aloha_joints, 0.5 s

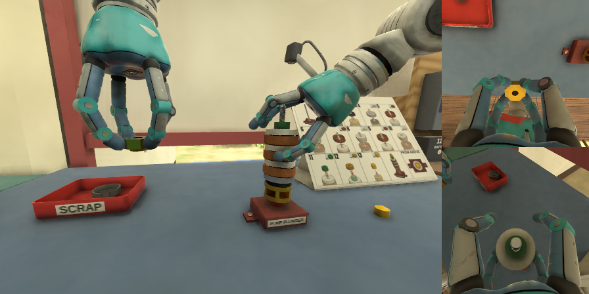R joints 88 62 -73 120 -94 37 -32, 455 -40 150, 27 71 -65, 51 -68 -53, 76, tips 0 -46 123, 45 0 124, 0 43 124, -43 0 124. L joints 118 59 -89 125 -64 77 60, 341 138 159, 0 0 -100, 90 -43 0, 27, tips 0 17 122, 18 0 122, 0 -23 122, -22 0 122. Torso joints 332. Base. Head 8 10. Camera 170 13 179, 98 14 -17, 14 -99 0
[2.061, 1.035, -1.550, 2.183, -1.124, 1.340, 1.046, 0.21, 0.000, 0.017, 0.122, 0.018, 0.000, 0.122, 0.000, -0.023, 0.122, -0.022, 0.000, 0.122, 1.536, 1.074, -1.280, 2.101, -1.641, 0.652, -0.564, 0.60, 0.000, -0.046, 0.123, 0.045, 0.000, 0.124, 0.000, 0.043, 0.124, -0.043, 0.000, 0.124, 0.332, 0.000, 0.000, 0.000, 0.140, 0.167]

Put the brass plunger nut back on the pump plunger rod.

[2.172, 1.081, -1.543, 2.133, -0.992, 1.413, 1.362, 0.10, 0.000, -0.001, 0.112, -0.010, 0.001, 0.105, 0.001, 0.007, 0.105, 0.007, 0.001, 0.105, 1.540, 1.072, -1.282, 2.101, -1.647, 0.660, -0.554, 0.62, 0.000, -0.062, 0.123, 0.062, 0.000, 0.123, 0.000, 0.040, 0.125, -0.040, 0.000, 0.126, 0.332, 0.000, 0.000, 0.000, 0.140, 0.167]
